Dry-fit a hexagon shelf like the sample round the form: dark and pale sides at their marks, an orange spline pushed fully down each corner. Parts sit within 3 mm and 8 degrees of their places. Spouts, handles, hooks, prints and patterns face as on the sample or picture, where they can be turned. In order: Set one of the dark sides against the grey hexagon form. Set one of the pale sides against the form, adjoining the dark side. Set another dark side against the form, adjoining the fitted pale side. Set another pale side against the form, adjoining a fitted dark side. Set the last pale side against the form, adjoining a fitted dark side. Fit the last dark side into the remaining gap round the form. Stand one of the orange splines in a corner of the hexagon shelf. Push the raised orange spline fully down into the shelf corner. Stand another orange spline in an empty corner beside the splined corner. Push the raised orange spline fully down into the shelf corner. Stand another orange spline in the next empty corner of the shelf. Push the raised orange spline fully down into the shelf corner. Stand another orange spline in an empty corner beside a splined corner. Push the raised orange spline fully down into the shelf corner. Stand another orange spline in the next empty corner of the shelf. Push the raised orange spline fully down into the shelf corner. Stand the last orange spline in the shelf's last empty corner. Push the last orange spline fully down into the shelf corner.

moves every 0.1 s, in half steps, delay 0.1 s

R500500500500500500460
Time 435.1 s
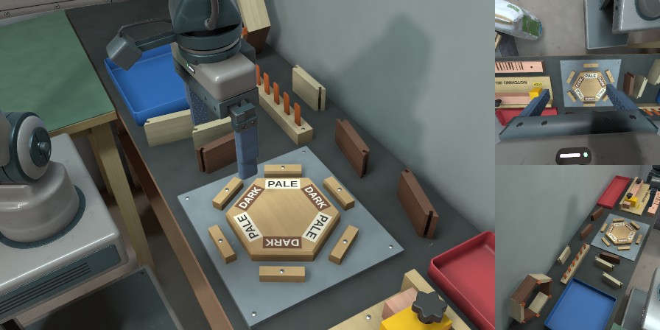C543 R487596363500600500448500586110e400546349

R500502504500500500460
R499506510500500500460
R495518530500500500480
R491534555
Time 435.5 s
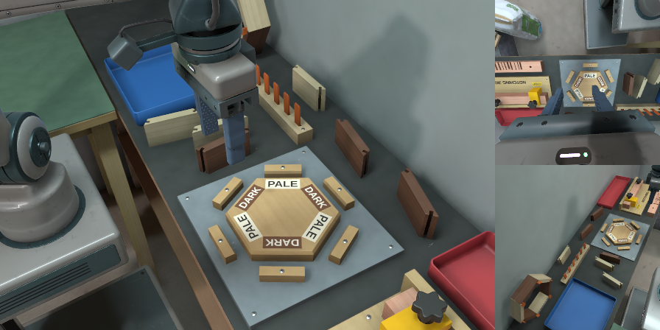C543 R487597365500600500448500586050e400546349

R489550581500498500500
R486560599
R485564607500498500500e514488523
R485566609
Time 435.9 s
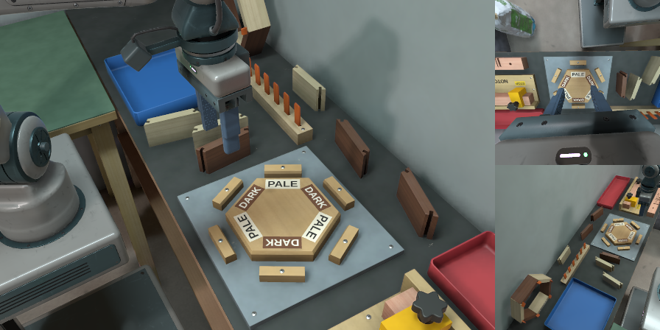C543 R485607379500600500448500585050e400543354

R485566609502496500500
R485566609
R483566609
R485566607e543482558
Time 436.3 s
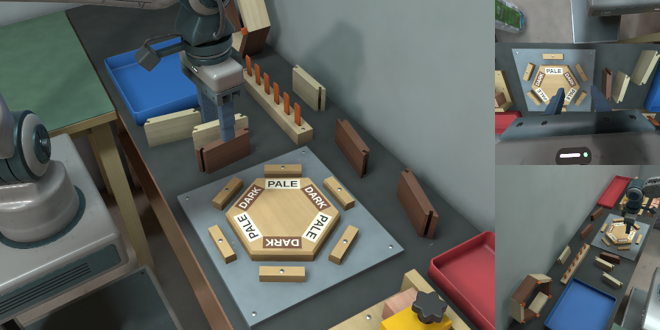C543 R481621402500600500446500584050e406540362

R485564605502498500500e549486558
R487562601e553492561
R489558583500498500500e550498550
R493554558500498498500
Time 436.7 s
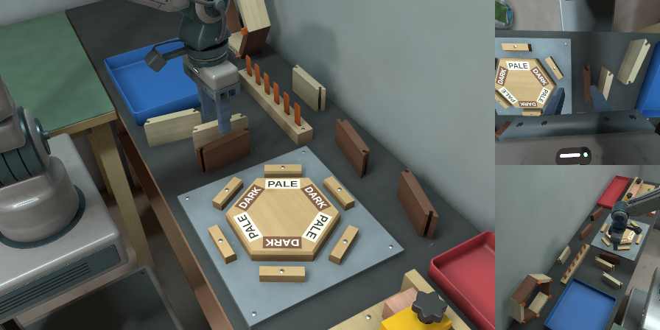C543 R478635424500600500446500584050e416537375

R495546530
R499532512
R500518504
hold
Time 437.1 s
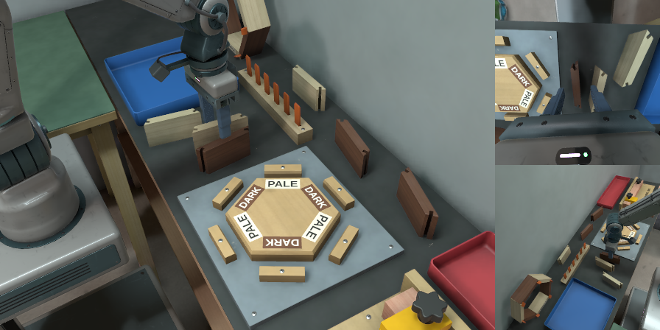C543 R477645432500600500445500583050e424538380

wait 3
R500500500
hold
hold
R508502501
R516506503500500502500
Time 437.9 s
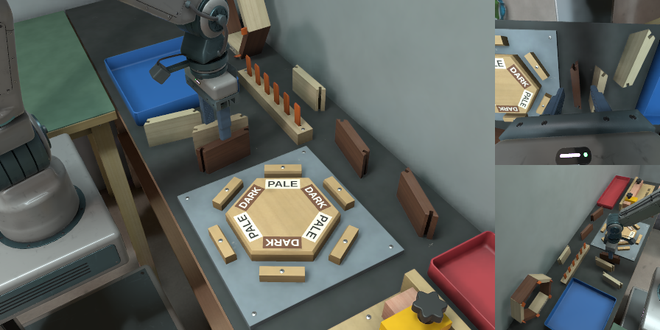C543 R477645432501600500445500583050e425538380

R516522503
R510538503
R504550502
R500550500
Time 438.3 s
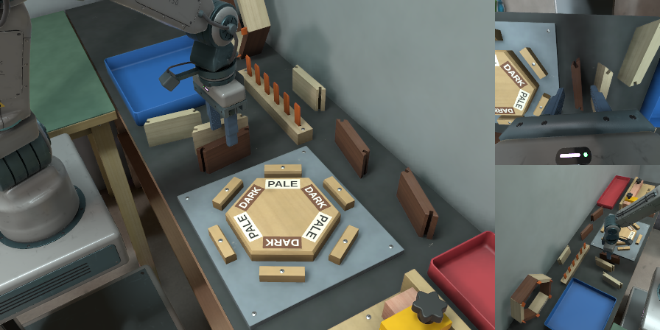C543 R479649433500600500445499584050e431541379

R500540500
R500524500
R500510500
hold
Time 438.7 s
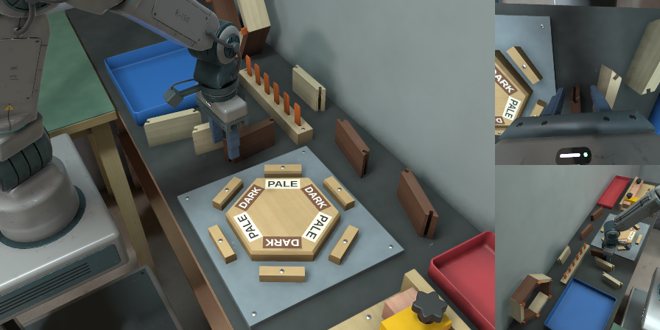C543 R480658433500600500445499583050e438544379

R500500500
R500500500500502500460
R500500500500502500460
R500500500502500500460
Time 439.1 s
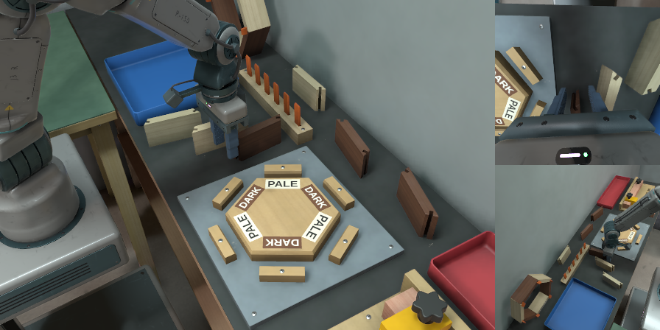C543 R480658433500600500445499584042e438544379

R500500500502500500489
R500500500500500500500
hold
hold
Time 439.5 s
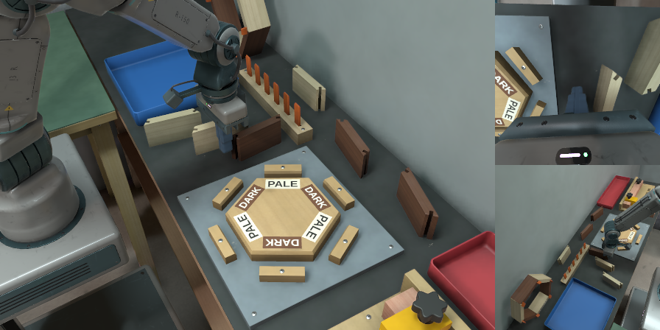C543 R480658433500600501446499584000e438544379

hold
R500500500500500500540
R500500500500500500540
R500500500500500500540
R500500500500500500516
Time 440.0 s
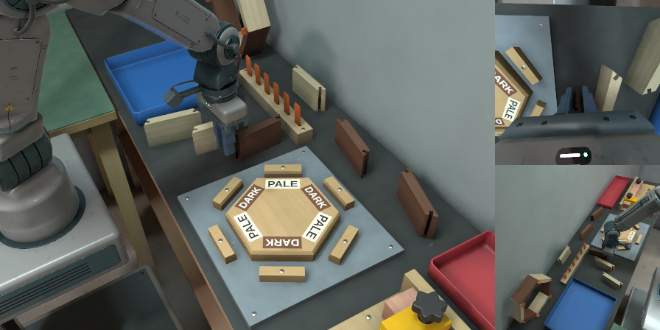C543 R480658433500600501446499584034e438544379

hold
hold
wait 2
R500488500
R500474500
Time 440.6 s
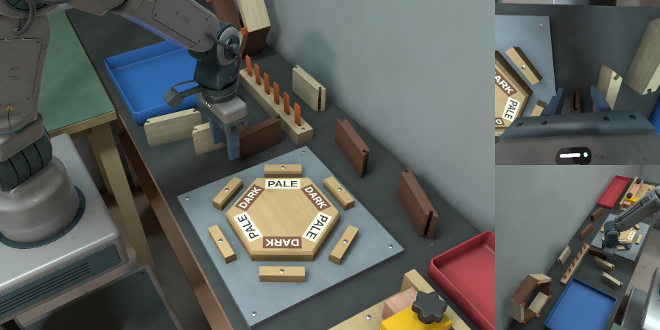C543 R480658433500600501446499584050e438544379

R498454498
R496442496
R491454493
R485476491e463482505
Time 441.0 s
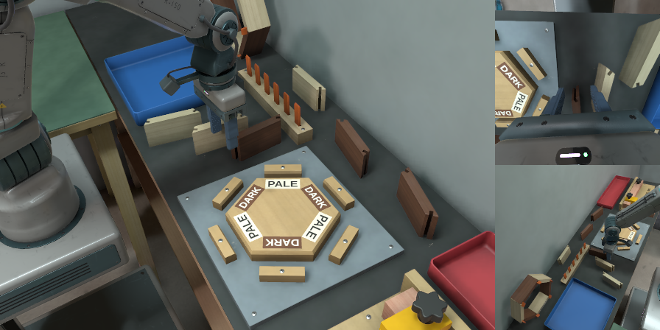C543 R479650433500600501446499584050e431541379

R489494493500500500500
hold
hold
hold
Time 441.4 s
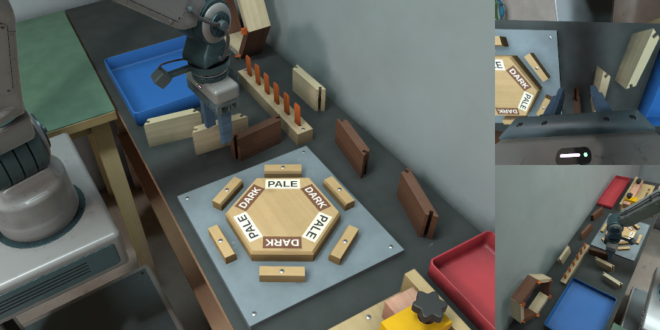C543 R477647432500600501445499584050e426538379

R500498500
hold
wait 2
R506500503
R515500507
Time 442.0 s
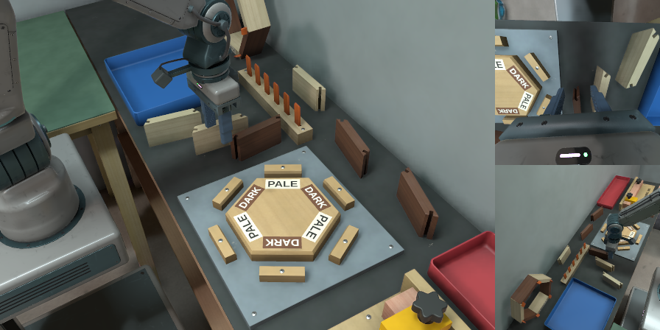C543 R477647432500600501446499584050e426538379

R535502519
R552502528
R563502533
R560500531
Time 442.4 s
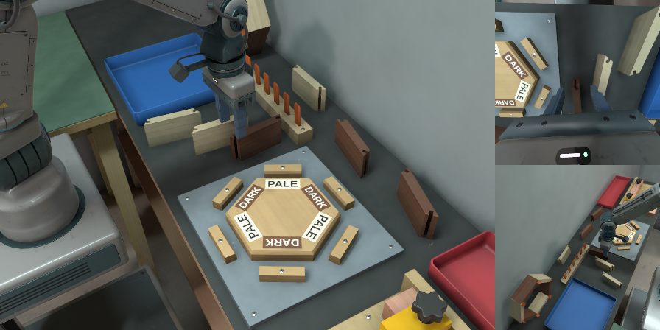C543 R485647436500600501446499584050e434541379

R542500522
R523500512
R508500503
hold
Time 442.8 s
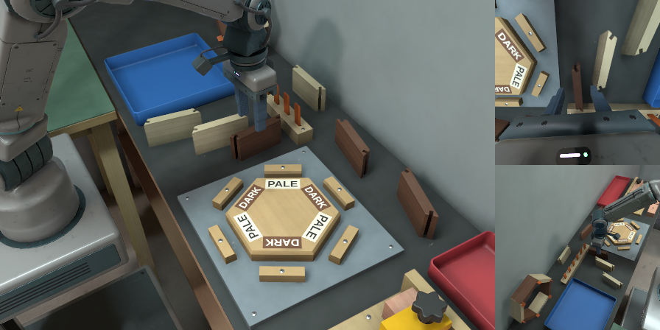C543 R493647440500600501446499584050e443546381

hold
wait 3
R506502504
R511506507
R511518509498502500500
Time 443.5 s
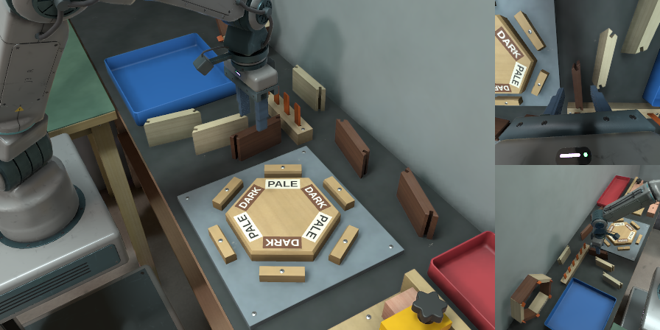C543 R494647441500600501446499584050e443546381

R508532505
R504542504
R502544500
R500534500
